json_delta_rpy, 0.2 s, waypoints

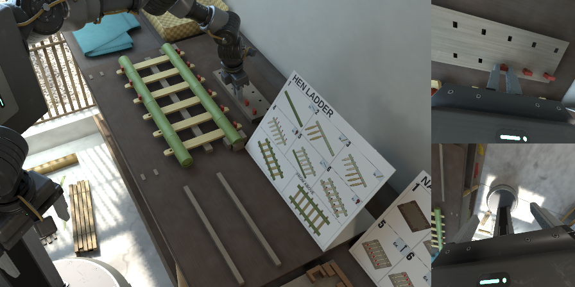R 373 -100 423, 0 0 -100, 0 -100 0, 110. L 324 783 52, 10 15 -98, 83 -56 0, 15. Base. Camera 818 -300 1092, -32 59 -74, 88 48 0

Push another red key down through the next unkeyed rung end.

{"right": {"position": {"x": 0.0, "y": -0.2, "z": -0.1}}, "left": {"position": {"x": 0.1, "y": 0.2, "z": 2.7}, "grip": 0.00}}
